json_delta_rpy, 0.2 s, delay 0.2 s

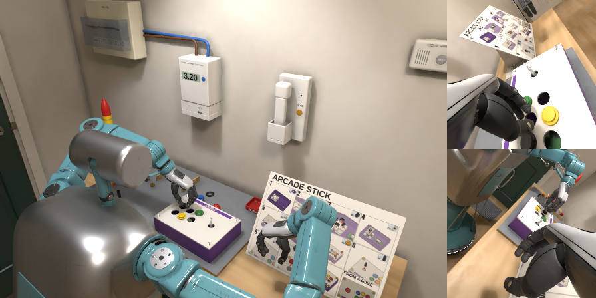R 380 -391 144, 0 0 -100, 6 100 0, 38, tips 16 20 124, 24 73 125, 7 73 125. L 438 7 119, 0 0 -100, -44 90 0, 10, tips 15 -36 124, 23 -60 125, 6 -60 125. Base. Camera -244 -684 842, 71 53 -46, 59 -81 -1

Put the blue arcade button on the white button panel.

{"left": {"position": {"x": 36.0, "y": 12.7, "z": -6.4}, "rotation": {"roll": -0.1, "pitch": 0.2, "yaw": -2.2}, "grip": 0.27, "thumb": {"thumb_x": -0.5, "thumb_y": 3.8, "thumb_z": -0.5}, "index": {"index_x": 0.5, "index_y": -3.1, "index_z": 0.2}, "middle": {"middle_x": 0.0, "middle_y": -3.2, "middle_z": -0.4}}}
